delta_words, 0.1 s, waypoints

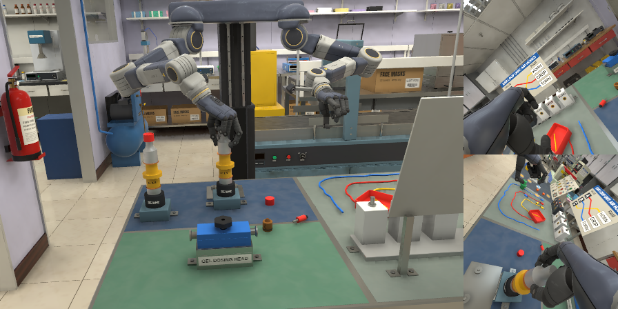R -31 292 1044, -1 100 0, 96 1 -28, 30, tips 15 24 124, 24 69 125, 7 70 125, -10 43 56, -22 42 51. L 303 275 1128, 8 85 -51, -12 52 85, 34, tips 16 -13 109, 15 -81 110, 6 -44 74, -9 -40 66, -21 -39 59. Base. Camera 488, -1 30 95, 100 3 0

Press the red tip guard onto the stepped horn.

R near 1 cw 13 close 15t502523493i498490498m499487496r500500500l501499501 L right 0 open 1t500500500i500500500m500500499r500501499l500500499 B500499500
